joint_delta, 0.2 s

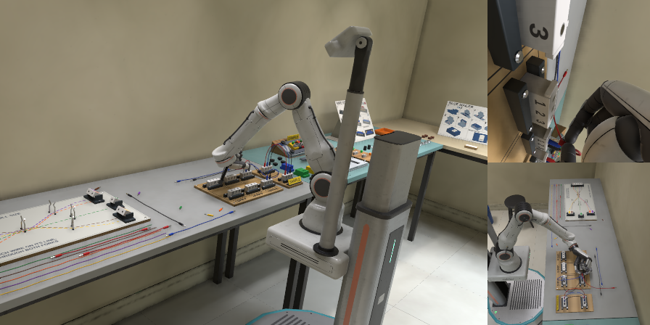R joints -12 26 118 -115 80 43, 600 -155 79, -18 -91 -36, 98 -20 0, 0, tips 25 55 154, 26 76 156, 9 64 89, -14 61 79, -32 59 72. Torso joints 414. Base. Camera -763 1511 785, 61 -73 -31, -74 -66 12

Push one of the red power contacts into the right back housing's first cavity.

R501504500498499505500t501504498i501495497m500500500r500500500l501500500 B500500500
